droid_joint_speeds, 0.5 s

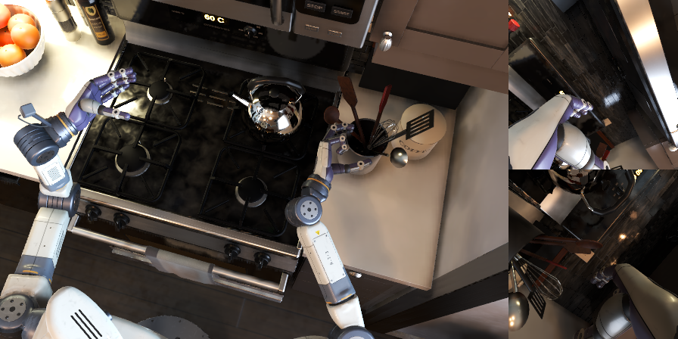R joints 89 66 -71 106 14 -56 -21, 675 -433 305, 62 -78 3, 78 62 0, 81, tips 15 -1 124, 23 95 125, 7 95 125, -10 40 66, -21 40 59. L joints 71 13 -6 109 44 -82 104, 580 97 459, 32 -94 8, -95 -31 8, 96, tips 15 12 123, 21 -106 124, 4 -106 125, -13 -107 122, -28 -104 102. Torso joints 629. Base. Camera 107 -323 1414, 37 10 -93, 27 -96 1

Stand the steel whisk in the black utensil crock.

[0.07, 0.10, 0.07, 0.16, 0.15, -0.10, -0.09, 0.15, 0.000, 0.000, 0.000, 0.000, 0.000, 0.000, 0.000, 0.000, 0.000, 0.000, 0.000, 0.000, 0.000, 0.000, 0.000, 0.00, 0.00, 0.00, 0.00, 0.00, 0.00, 0.00, 0.00, 0.000, 0.000, 0.000, 0.000, 0.000, 0.000, 0.000, 0.000, 0.000, 0.000, 0.000, 0.000, 0.000, 0.000, 0.000, 0.000, 0.000, 0.000, 0.000]
